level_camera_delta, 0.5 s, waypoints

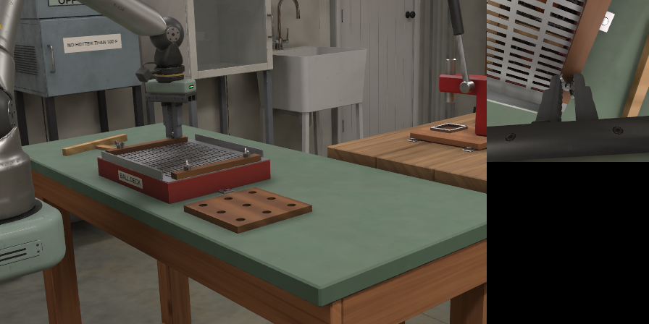R -174 301 1540, 0 100 0, -87 0 48, 12. Base. Camera 369, -1 24 97, 100 5 0

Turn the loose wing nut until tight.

R500501500500501500526
